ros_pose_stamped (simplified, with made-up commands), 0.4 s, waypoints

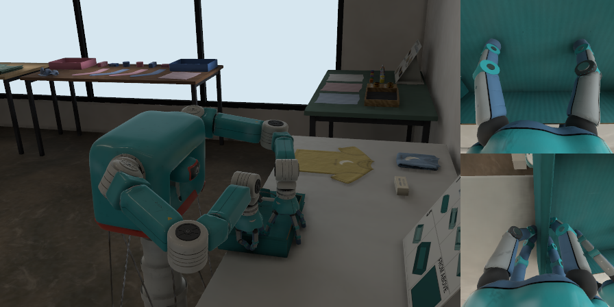R 376 -136 32, 0 14 -99, 72 68 10, 19, tips 0 -8 123, 23 0 129, 0 25 129, -7 0 126. L 455 3 11, -2 0 -100, -70 71 2, 126, tips 0 73 123, 73 0 123, 0 -73 123, -73 0 123. Base. Camera 689 -1294 781, -28 89 -35, 96 28 -4
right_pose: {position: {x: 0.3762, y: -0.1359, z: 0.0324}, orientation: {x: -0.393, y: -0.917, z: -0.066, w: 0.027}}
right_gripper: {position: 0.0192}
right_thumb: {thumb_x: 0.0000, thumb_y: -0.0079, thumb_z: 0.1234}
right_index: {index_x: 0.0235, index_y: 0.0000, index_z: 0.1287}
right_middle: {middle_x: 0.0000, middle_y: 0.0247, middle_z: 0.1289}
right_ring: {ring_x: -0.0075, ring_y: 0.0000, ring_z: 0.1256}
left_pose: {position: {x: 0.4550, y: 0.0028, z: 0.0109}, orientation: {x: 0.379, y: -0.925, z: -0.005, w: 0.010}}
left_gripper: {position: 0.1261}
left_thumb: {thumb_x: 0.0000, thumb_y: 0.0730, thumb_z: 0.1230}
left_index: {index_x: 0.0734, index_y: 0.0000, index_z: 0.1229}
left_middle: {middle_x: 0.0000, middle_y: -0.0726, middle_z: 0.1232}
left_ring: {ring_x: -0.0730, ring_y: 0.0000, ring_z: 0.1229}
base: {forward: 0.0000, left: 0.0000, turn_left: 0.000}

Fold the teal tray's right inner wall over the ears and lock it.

right_pose: {position: {x: 0.3770, y: -0.1377, z: 0.0320}, orientation: {x: -0.396, y: -0.916, z: -0.054, w: 0.021}}
right_gripper: {position: 0.0000}
right_thumb: {thumb_x: 0.0000, thumb_y: 0.0172, thumb_z: 0.1048}
right_index: {index_x: -0.0252, index_y: 0.0000, index_z: 0.0911}
right_middle: {middle_x: 0.0000, middle_y: -0.0250, middle_z: 0.0913}
right_ring: {ring_x: 0.0302, ring_y: 0.0000, ring_z: 0.0911}
left_pose: {position: {x: 0.4544, y: 0.0054, z: -0.0023}, orientation: {x: 0.374, y: -0.927, z: -0.004, w: 0.000}}
left_gripper: {position: 0.1171}
left_thumb: {thumb_x: 0.0000, thumb_y: 0.0680, thumb_z: 0.1251}
left_index: {index_x: 0.0613, index_y: 0.0000, index_z: 0.1269}
left_middle: {middle_x: 0.0000, middle_y: -0.0704, middle_z: 0.1249}
left_ring: {ring_x: -0.0700, ring_y: 0.0000, ring_z: 0.1243}
